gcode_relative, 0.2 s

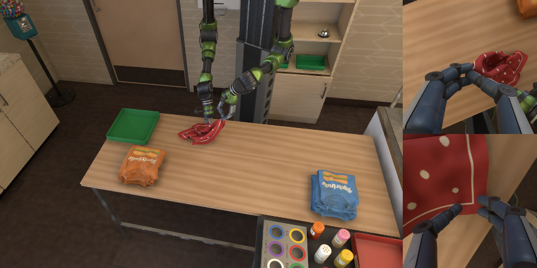R 361 -7 21, -1 -3 -100, -59 -81 3, 25, tips 0 -21 145, 12 20 147, -12 20 147. L 438 166 230, 42 1 -91, 3 -100 0, 0, tips 0 1 139, 12 -4 145, -12 0 143. Base. Camera 1240 780 1190, -49 -48 -73, -65 76 -6

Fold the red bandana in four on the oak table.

T1 G91 G1 X0.4 Y0.1 Z-2.8 A0.0 B0.0 C0.0 S24.4
